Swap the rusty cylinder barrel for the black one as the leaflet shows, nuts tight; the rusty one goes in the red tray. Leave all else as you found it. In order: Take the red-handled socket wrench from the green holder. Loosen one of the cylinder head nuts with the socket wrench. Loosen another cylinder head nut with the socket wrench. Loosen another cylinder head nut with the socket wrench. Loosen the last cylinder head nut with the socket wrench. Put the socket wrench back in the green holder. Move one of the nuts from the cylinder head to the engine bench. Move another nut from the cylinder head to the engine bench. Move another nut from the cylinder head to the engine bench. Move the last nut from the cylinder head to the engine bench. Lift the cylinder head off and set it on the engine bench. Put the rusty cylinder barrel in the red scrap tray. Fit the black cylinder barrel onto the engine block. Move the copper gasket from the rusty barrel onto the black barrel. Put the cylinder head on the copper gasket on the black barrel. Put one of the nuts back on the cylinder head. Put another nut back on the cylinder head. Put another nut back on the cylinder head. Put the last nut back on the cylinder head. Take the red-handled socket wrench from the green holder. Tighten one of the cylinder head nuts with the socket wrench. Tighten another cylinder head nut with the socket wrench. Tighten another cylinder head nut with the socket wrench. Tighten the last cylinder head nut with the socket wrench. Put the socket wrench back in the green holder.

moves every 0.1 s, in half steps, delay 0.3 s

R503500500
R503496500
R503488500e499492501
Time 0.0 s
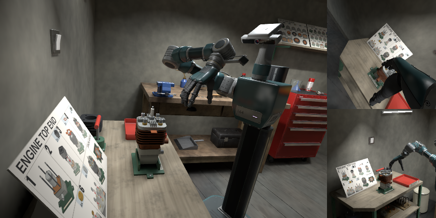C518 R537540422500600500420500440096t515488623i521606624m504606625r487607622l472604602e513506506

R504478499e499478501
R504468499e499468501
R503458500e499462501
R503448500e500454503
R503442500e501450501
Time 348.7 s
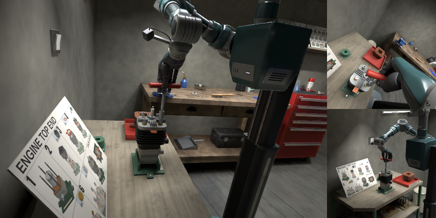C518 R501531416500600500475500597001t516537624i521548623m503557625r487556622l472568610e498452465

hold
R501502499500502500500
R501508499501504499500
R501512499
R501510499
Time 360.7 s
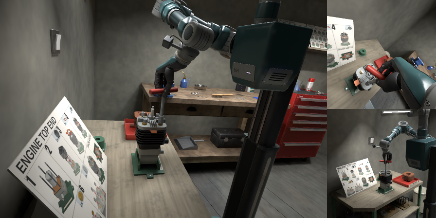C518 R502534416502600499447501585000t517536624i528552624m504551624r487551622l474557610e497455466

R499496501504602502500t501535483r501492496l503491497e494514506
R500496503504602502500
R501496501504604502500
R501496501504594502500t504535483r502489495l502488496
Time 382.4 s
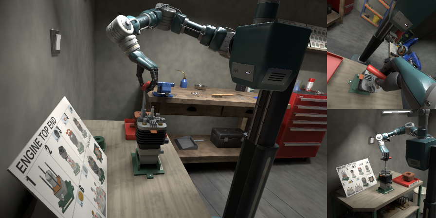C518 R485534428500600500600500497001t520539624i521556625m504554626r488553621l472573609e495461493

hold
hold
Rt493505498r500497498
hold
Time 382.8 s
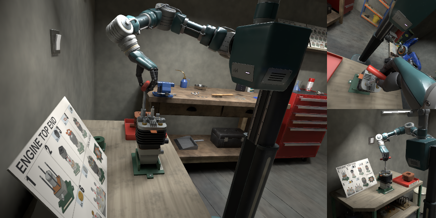C518 R484534428500600500600500497001t519539624i521556625m504554626r488553621l472573609e495461492

R504492499
R503478497
R501466499500494500500
R494462500501480501500e503480480
R487464501503458503500t493508497i500497499m501495497r501498499
R477468505503432506500t493509497l500499500
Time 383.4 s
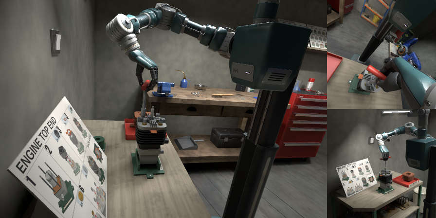C518 R484531428500600500600500498002t519538624i521556625m504554626r487553621l472573609e495460492

R469476508503414506500r501499500
R463488511503406506500
R460506513501404507500m500495498e501494463
R457524516500402508500
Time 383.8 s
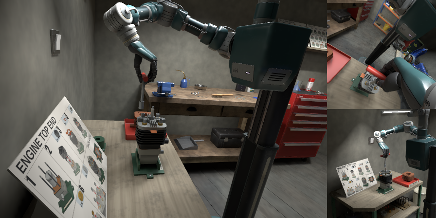C518 R480525429497600500594502533002t519538624i521556625m504554626r488553620l472573609e495457484

R454538516500402508500
R452550516498402507500t493508497m501494497l500499500
R450554517496402507500
R450554517496402507500e499508540
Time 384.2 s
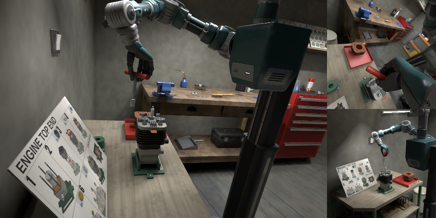C518 R471527432493600497551506586001t518539624i521556625m503554626r488554621l472573609e495456480

R452554519494402506500e500508547
R450554517493402504500
R450554517491402503500
R449554516493402501500
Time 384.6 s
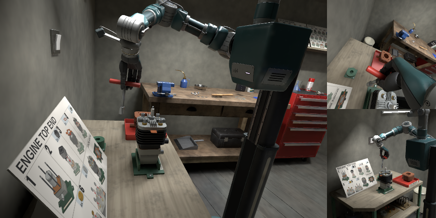C518 R460538435493599489484510598001t518539624i521556625m504554626r488554621l472572609e495458487

R450554515492402500500
R449554513492402500500e510556577
R450552515492404500500e511560570
R454548513493412498500
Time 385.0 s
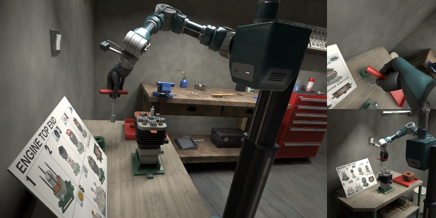C518 R451548438501598483431513571001t518539624i521556625m504554626r488554621l472572609e496462498

R457544510494420497500
R460538508494428497500
R463536508494436497500
R472534508494450500500
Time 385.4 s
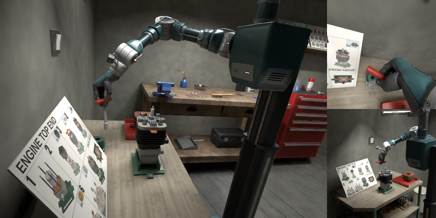C518 R439560441517597484402518505001t518539624i521556625m504554626r488554621l472572609e497474511

R483532505497470500500
R493524501499488501500
R500512500
hold
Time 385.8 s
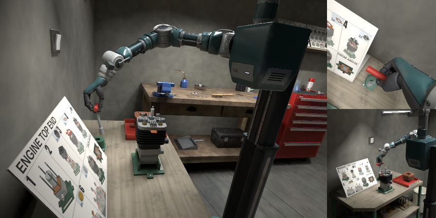C518 R433567443524596490408520467001t518539624i521556625m504554626r488554621l472572609e497482511

hold
hold
Rm501493496l500499500
hold
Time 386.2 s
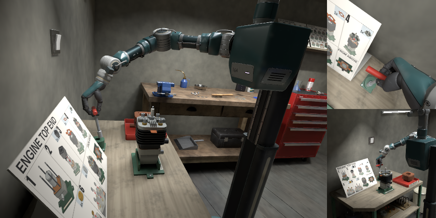C518 R431571444524596491409519462001t518539624i521556625m504554626r488554621l472572609e496485511

R504498499501510504500
R504498502501520510500
R507500502503526511500
R506500503501526510500
R506500500501516507500
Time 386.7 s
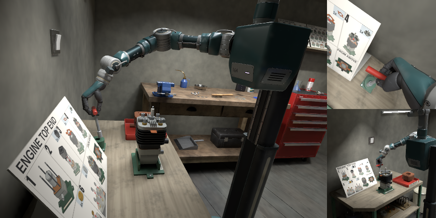C518 R431571444522597490407517467002t518538624i521556625m504555626r488554621l472571609e496483511

hold
hold
hold
R501498499
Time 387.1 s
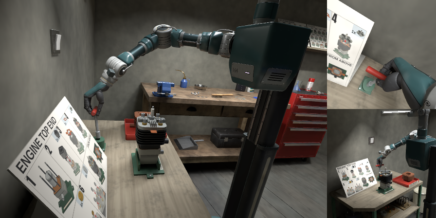C518 R431571444514598488403512480002t518538624i521556625m504555626r488554621l472571609e497481511

R501500499
R500504500
R499504501i500497499r500499500l500499500
R499504501
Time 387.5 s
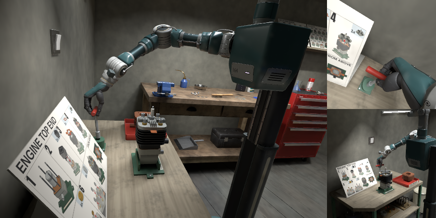C518 R431572444514598488403512480002t518538624i521556625m504555626r488554621l472571609e496481511

R500504500
R500506500
R499506501
R499504501
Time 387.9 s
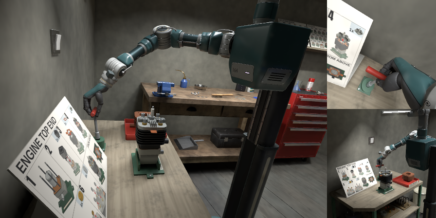C518 R430573445514598488403512480002t518538624i521556625m504555626r488554622l472570609e496482510

R500502500
R503502500r500497499l500499500
R504504499
hold
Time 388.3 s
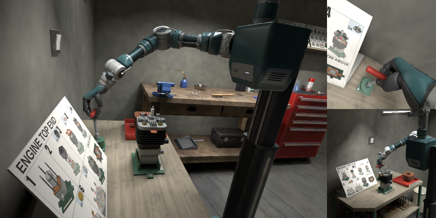C518 R429575445514598488403512480001t518538624i521556625m504554626r488555622l472570609e496483510

hold
hold
R513500493504502507500e500506503
R521504488508502514500
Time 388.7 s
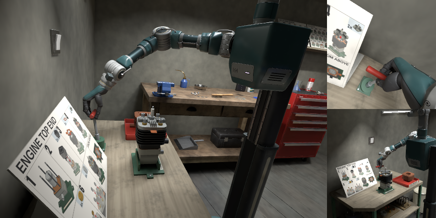C518 R430575445514598488403512480001t518538624i521556625m504554626r488554622l472569609e496484510

R526508486511502517500
R523512486508502517500
R521520488508500514500e503528503
R519524490505500511500e500530497
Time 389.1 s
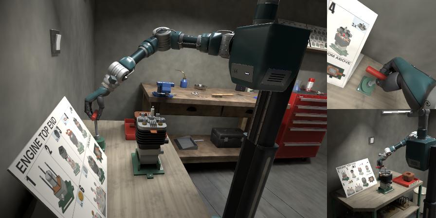C518 R432576444506600492402505482001t518538624i521556625m504554626r488554622l472569609e496485510

R511522495504502507500e499522493
R507520496e497520491
hold
R501502499
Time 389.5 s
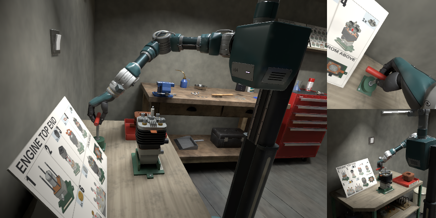C518 R435581443498600497401498483002t518538624i521555625m504554626r488554622l472569609e496489510

hold
hold
Rt495507497i500498499m500494497l500499500
Rt498502499i500499500m500498499r500499500
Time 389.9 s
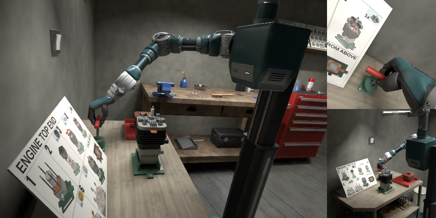C518 R435583442498600497401497483002t518538624i521555625m504554626r488554622l472569609e496491510

Rt500499500i500501500m500501500r500501500l500501500
Rt500499500i500502500m501502500r500502500l500502500
R504498499t499498500i500502500m500502500r500503500l500503500
Rt499498500i500503500m500502500r500503500l500504500
Rt499494500i500506500m500507500r500507500l500506500
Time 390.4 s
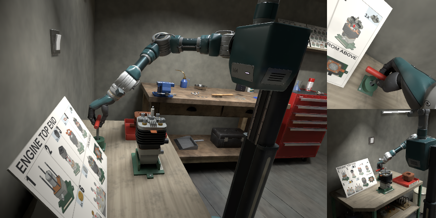C518 R435583442498600497401497483003t519537624i521556625m504555626r488554622l472569609e496491510

Rt498489500i500511500m500513499r500508499l500509500
Rr500509500
Rt498494500m500506500r500508500l500503500
Rl500498500
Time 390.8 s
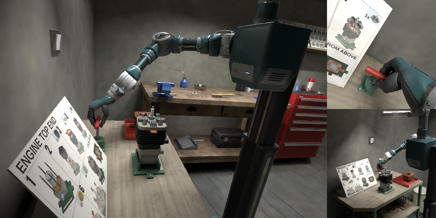C518 R435583442498600497401497483013t518533624i521561625m504561626r488560622l472575609e496491510

Rr500503500l500496500
Rl501496500
Rl501496500
Rl500496500
